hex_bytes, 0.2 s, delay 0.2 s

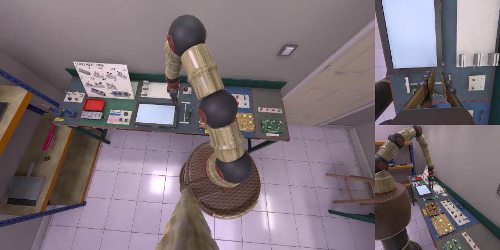R -87 945 559, -1 100 1, 7 -1 100, 17. Base. Camera 1047, 0 93 36, 100 0 0

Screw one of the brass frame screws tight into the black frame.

644966841800800800DEF800800800
